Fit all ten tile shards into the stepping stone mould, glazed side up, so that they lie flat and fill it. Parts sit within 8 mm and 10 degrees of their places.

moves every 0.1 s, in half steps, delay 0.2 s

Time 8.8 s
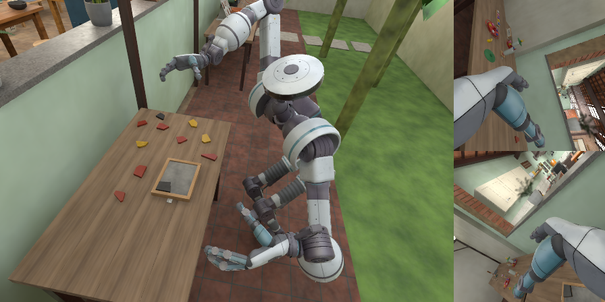C543 R464618480497513401400503503119t521486652i530630654m506630655e566575609 L508651331419487557559474577119t521513652i530370654m506370654e618752349

B522534473
B521533473
B520531474
B518529476
B517527478
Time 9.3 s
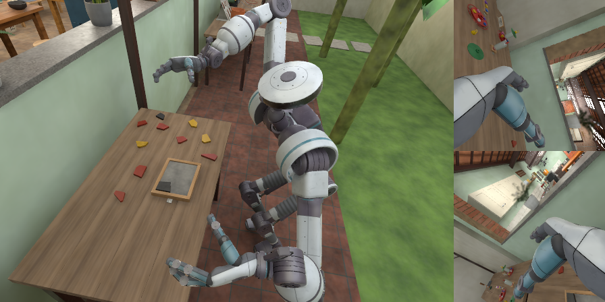C543 R458618475487513402401503513119t521486652i530630654m506630655e573575593 L487651322425487565566474570119t521513652i530370654m506370654e599752329

B516526479
B515524481
B514522482
B512520484
B511518486
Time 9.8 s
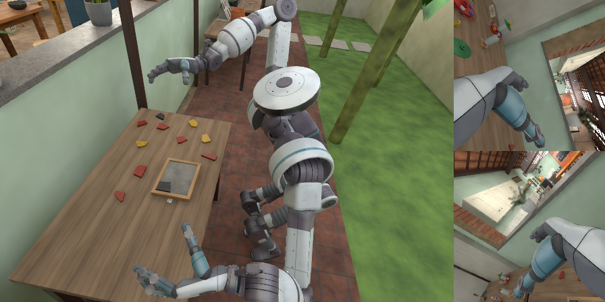C543 R453618472480513403402503520119t521486652i530630654m506630655e576575581 L471651317430487570571474565119t521513652i530370654m506370654e583752316

B510515488
B508513489
B507511491
B505509493
B504507495
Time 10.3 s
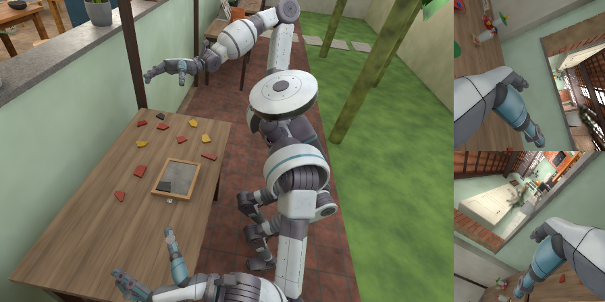C543 R450618470476513404403503525119t521486652i530630654m506630655e578575573 L461651315433487573574474562119t521513652i530370654m506370654e573752309

B502504496
hold
hold
hold
hold
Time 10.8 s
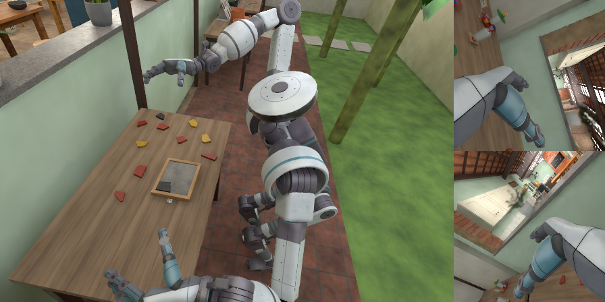C543 R450618470475513404403503526119t521486652i530630654m506630655e579575572 L459651315434487574575474561119t521513652i530370654m506370654e571752307

hold
hold
Ri499500500m500494500
Ri496500500m500465495
Ri494500499m501435470
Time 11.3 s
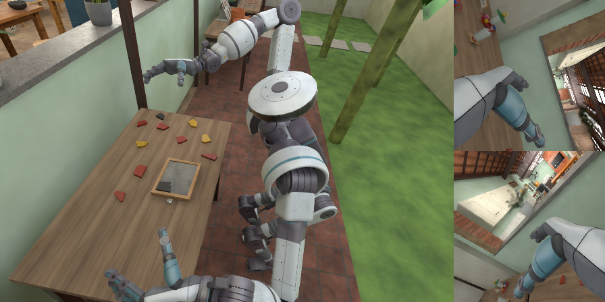C543 R450618470475513404403503526119t521486652i530630654m506629654e579575572 L459651315434487574574474561119t521513652i530370654m506370654e571752307

Ri493500499m502438449
Rm503464448
Rm502488468
hold
hold
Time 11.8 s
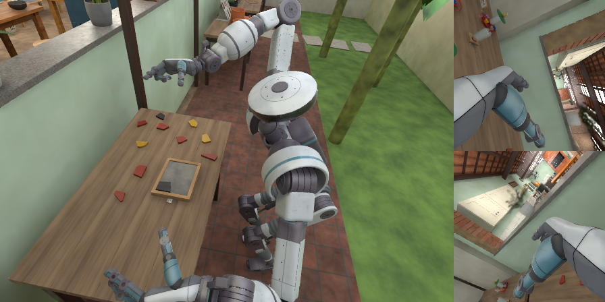C543 R450618470475513404403503526086t521486652i522629653m508556597e579575572 L459651315434487574574474561119t521513652i530370654m506370654e571752307

R499500503497500499500i500497501
R496496520482504491500t500503501i500489502e497532539
R492492539466508481500t500507502i500486502e497556563
R489490556455508475500t500510501i500486501e499566572
R488490562447508472500t500511500i500489500e501566566
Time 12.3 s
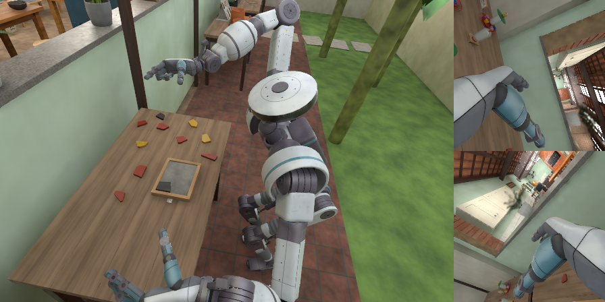C543 R449617473473503404405513528077t522489653i522619655m509554593e578580579 L459651314434487574574474561119t521513652i530370654m506370654e571752307

R484494563440508469500t500510500i500490500e500572564
R484500563437508466500t500510500i500490500e499578563
R482506564433508463500t500510500i500489500e498582561
R482512564433506463500t500511500i500495500e497582557
R482518560433504463500t500510500i500495500e493584554
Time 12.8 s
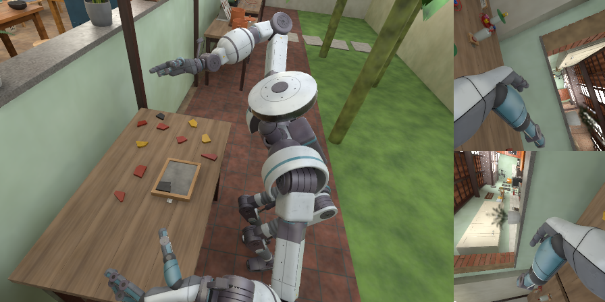C543 R445614490461463415416551516051t522506654i522602655m509554593e578600596 L459651314434487574575474561119t521513652i530370654m506370654e571752307

R482522555434502465500t500510500i500496500
R481530549433500463500t500501500m500500499
R482534544435500463500t500508499i501488498m500500497
R481538538435498463500t500501500i500499500m500500499
R483540533433498463500t499503500i499502500m500500501
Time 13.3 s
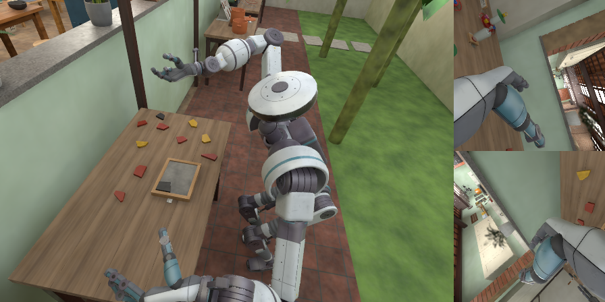C543 R439619506443437447438575478036t522517653i522593654m509554592e575623609 L459651315434487574575474561119t521513652i530370654m506370654e571752307

R480544527433496463500t500501500
R479548521435494463500
R479550512435494463500t500501500i500501500
R480550505435492463500
R481550498435492463500
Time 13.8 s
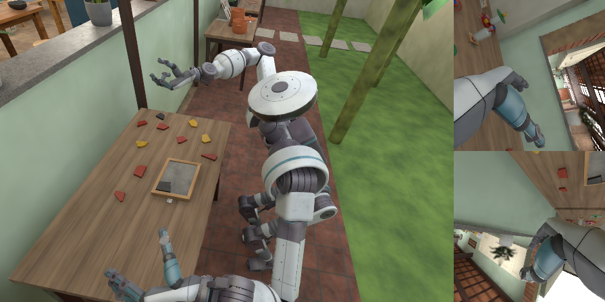C543 R433631513423439482464565433034t522520653i521595654m509554593e569645615 L459651315434487574575474561119t521513652i530370654m506370654e571752307

R483550493435490463500
R484552485437490462500
R483550479436488460500
R483548470438488459500
R484546463438486459500
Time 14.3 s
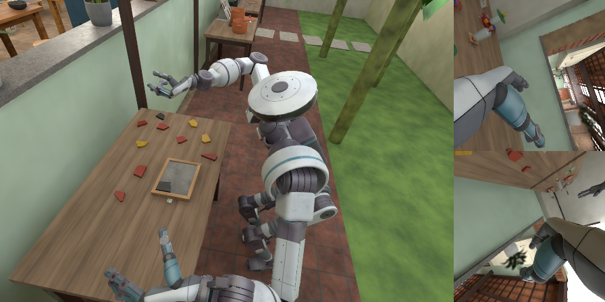C543 R428645512406466503488524404034t521520653i521595654m509554593e561659617 L459651315434487574574474561119t521513652i530370654m506370654e571752307

R488544457438486459500
R488542452439486456500
R490538447439486456500
R489534445441486455500
R491530440442486455500
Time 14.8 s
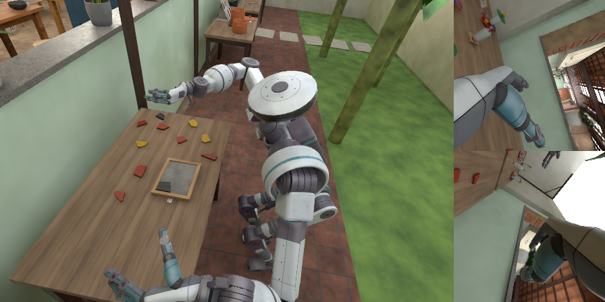C543 R424658500400505499499471404034t521520653i521595654m509554593e549667616 L459651315434487574574474561119t521513652i530370654m506370654e571752307

R492526437442486453500
R495522434443486452500
R495518431445488451500
R495512429446488448500
R495510429448490447500e431530473
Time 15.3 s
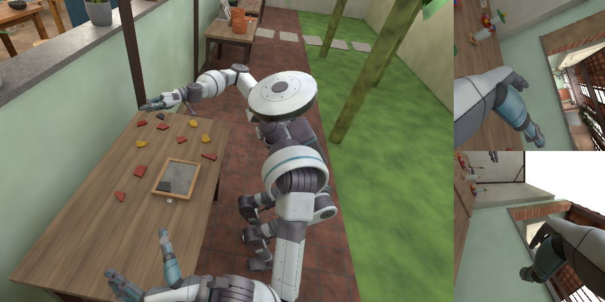C543 R423666483412541476487430430034t521520653i521595654m509554593e533677612 L459651315434487574574474561119t521513652i530370654m506370654e571752307

R495508431451492444500e433526472
R496504433452492443500e433526468
R495498438454496442500e434526465
R491496444455500440500e436520464
R487494451459502438500
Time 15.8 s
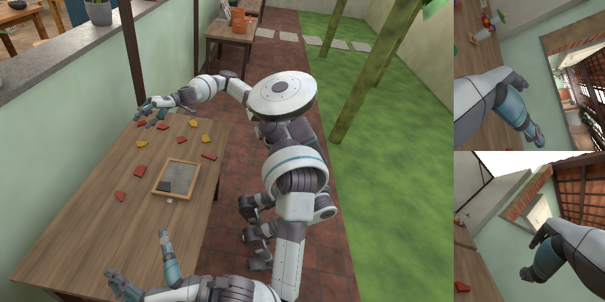C543 R423668464442562447451421462034t521520653i521595654m509554593e515684604 L459651315434487574574474561119t521513652i530370654m506370654e571752307

R485494456461506437500
R484492463462512436500
R483492468465518437500
R483490475469522437500e445504460
R481494480472526438500e447498459
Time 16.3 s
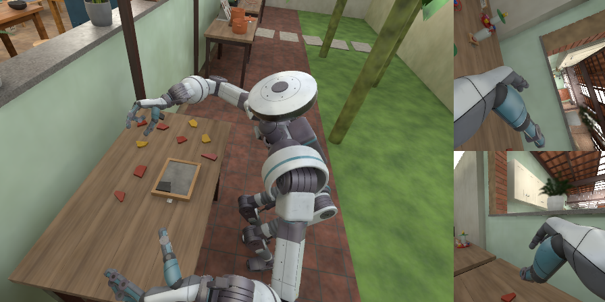C543 R420667452474563427412454491034t521520653i521595654m509554593e500689594 L459651315434487574574474561119t521513652i530370654m506370654e571752307

R482500486474532442500e452498461
R482512491477532449500
R487536495487522469500
R491554500
R496544502
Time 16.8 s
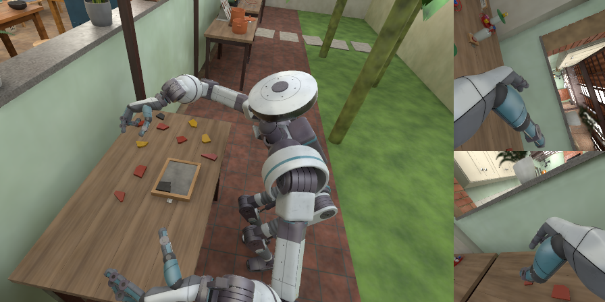C543 R416668448484556419402500519034t521520653i521595654m509554593e489690585 L459651314434487574574474561119t521513652i530370654m506370654e571752307

R498516501
hold
hold
R500500500
hold
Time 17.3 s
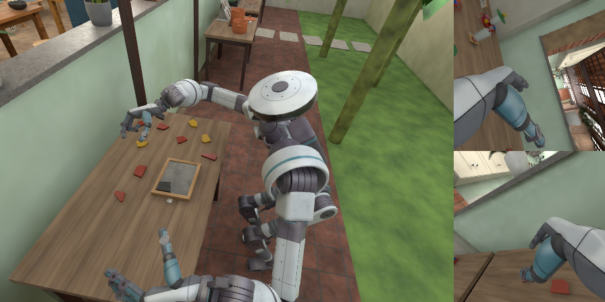C543 R416674448483556419402500520034t521520653i521595654m509554593e491693585 L459651315434487574574474561119t521513652i530370654m506370654e571752307

Re502492504
R500502500 L500502500
Re506490504 Le504498509
Re508490503 Le506496513
Re510488502 Le508492516
Re510490502 Le508494516
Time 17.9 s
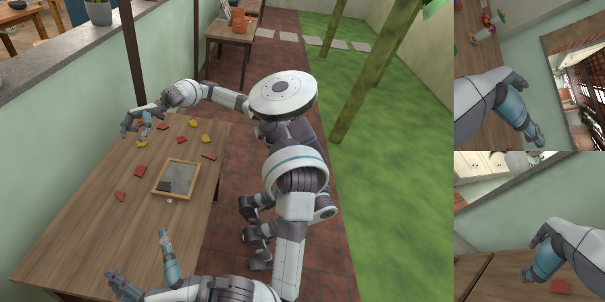C543 R416674448483556419402500520034t521520653i521595654m509554593e492690586 L459651315434487574574474561119t521513652i530370654m506370654e571752309

Re510486502 Le509492518
R500504500e511484504 Le510492520
Re512482503 L500502500e510490522
Re512480503 Le511490523
Re512480503 Le512488525
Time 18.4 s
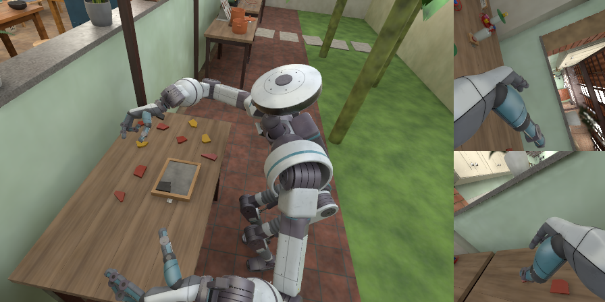C543 R416674448483556419402500520034t521520653i521595654m509554593e494687586 L459651315434487574574474561119t521513652i530370654m506370654e574750313

R498502501e514478502 Le512486525
Re515476504 Le513484527
Re515474504 Le514482529
R501502502e515474504 L500502500e515482531
Re514474502 Le515482531
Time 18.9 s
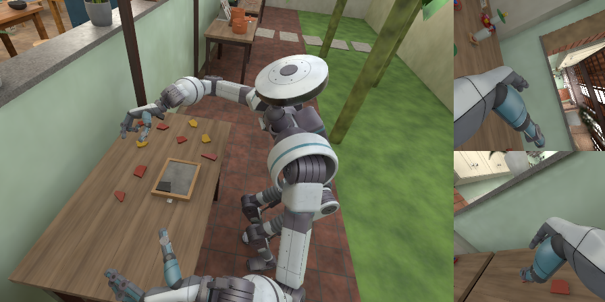C543 R416674449484556419402500520034t521520653i521595654m509554593e498681587 L459651315434487574575474561119t521513652i530370654m506370654e577746320

Re514476502 Le514480529
R500502500e513476500 Le514478529
Re513474500 L500502500e514478529
Re513474500 Le514478529
Re513474500 Le514476529
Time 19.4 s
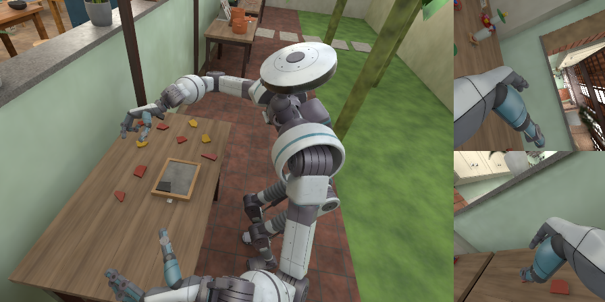C543 R416675449484556419402500520034t521520653i521595654m509554593e501674588 L459652315434487574575474561119t521513652i530370654m506370654e580741328

Re513472498 Le512474530
R500502500e513472498 Le513474531
Re514472497 Le513472531
Re514470497 Le513470531
Re514468497 L501502502e513468531
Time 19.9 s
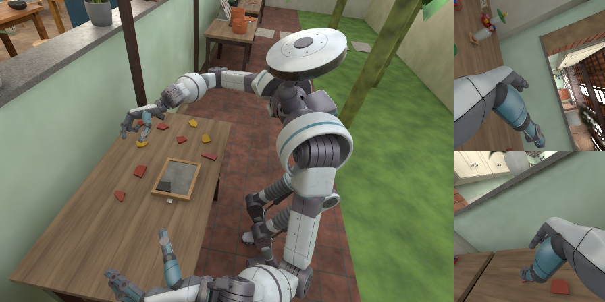C543 R416675449484556419402500520034t521520653i521595654m509554593e505667588 L459652314434486574574474561119t521513652i530370654m506370654e584734336

Re514468497 Le513468531
Re515468495 Le512468530
Re515468495 Le510466531
Re517466494 Le510464531
Re516464492 Le509462531
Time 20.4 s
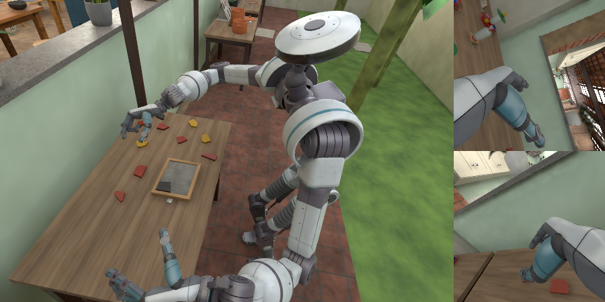C543 R416675449484556419402500520034t521520653i521595654m509554593e509659587 L459652315434486574575474561119t521513652i530370654m506370654e587726344

Re516464492 Le509462531
R501500502e518464491 Le508462530
Re518464491 L500500500e507460528
Re515468490 Le507466523
Re511474490 Le504472518
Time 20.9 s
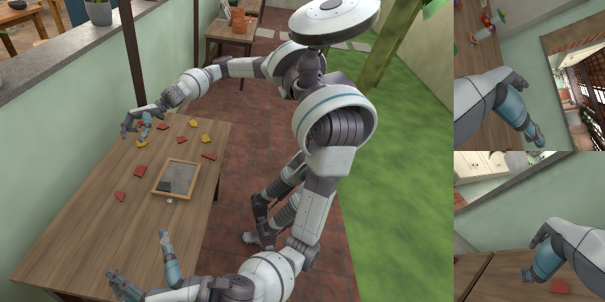C543 R416675449484556419402500519034t521520653i521595654m509554593e513649585 L459652315434486574575474561119t521513652i530370654m506370654e589717353

R500502500e509480491 L500502500e504478513
Re510480493 Le501480511
Re508482494 Le502482508
R501498502e506486495 L500498500e502486508
R500496500e505490496 Le500490504
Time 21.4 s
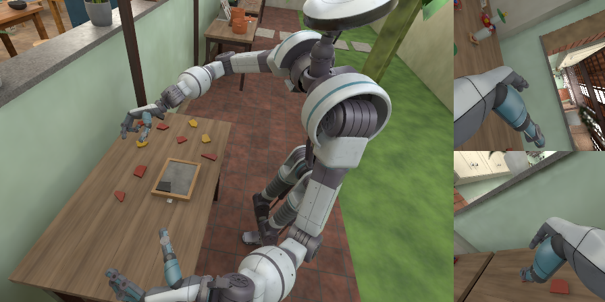C543 R416674449484556419402500519034t521520653i521595654m509554593e516644583 L459652315434486574574474561119t521513652i530370654m506370654e590711357

R499492498e503490496 L500494500
hold
R500496500 L500496500
hold
hold
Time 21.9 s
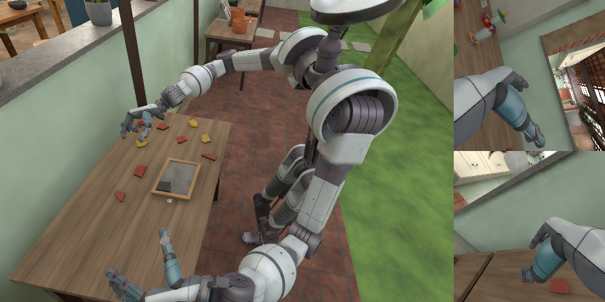C543 R416674448484556419402500520034t521520653i521595654m509554593e517642582 L459651314434487574574474562119t521513652i530370654m506370654e590709358

hold
L500498500
R498506496
R494532487
R489564477
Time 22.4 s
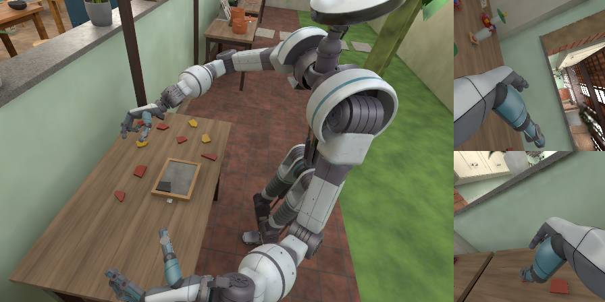C543 R416674449484556419402500520034t521520653i521595654m509554593e517642582 L459652315434487574574474562119t521513652i530370654m506370654e590709358

R482596467
R480612459e495568444
R478622455e496570437
R478618455499500503500
R478620451
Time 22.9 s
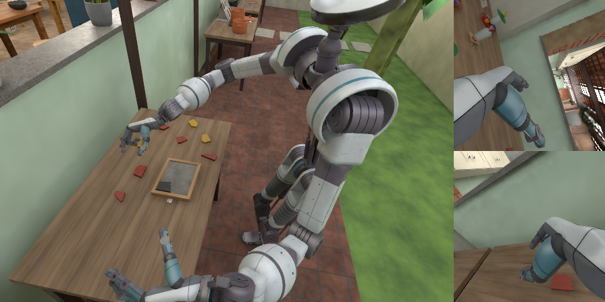C543 R412696441484556419402500519034t521520653i521595654m509554593e515657570 L459652315434487574574474562119t521513652i530370654m506370654e590709358

R477608449501500502500
R476576445
R476544451e485528441
R486520471e488512466
Re497504488
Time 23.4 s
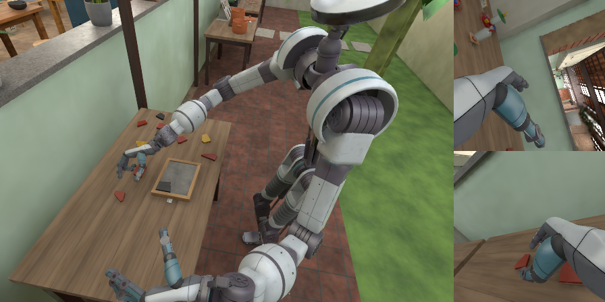C543 R406721428485556418402499518034t521520653i521595654m509554593e514671552 L459651315434487574574474562119t521513652i530370654m506370654e590709358

hold
hold
hold
R488508488
R476518478499500498500
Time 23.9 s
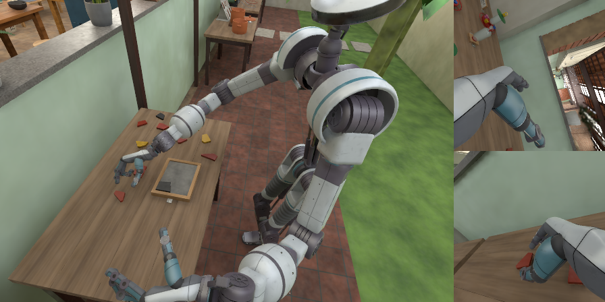C543 R405723426484556419402499519034t521520653i521595654m509554593e513672550 L459651315434487574574474562119t521513652i530370654m506370654e590709358

R471528472
R471532476
R482530482500498500500
R490526494
R497522499
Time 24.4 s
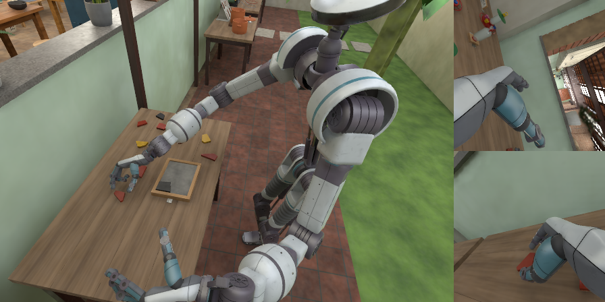C543 R399729420485556418402500518034t521520653i521595654m509554593e509673541 L459651314434487574574474562119t521513652i530370654m506370654e590709358

R500524500
hold
R500504500
R500504500
hold
